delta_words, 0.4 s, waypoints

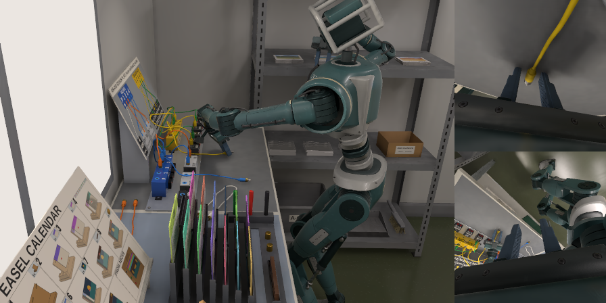R 414 457 1919, -15 96 -24, 89 3 -45, 32. L 11 792 1760, 41 89 20, -44 1 90, 31. Base. Camera 807, 1 41 91, 100 -2 0

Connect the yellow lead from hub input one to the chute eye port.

R right 0 L down 1 tipaway 0 close 25
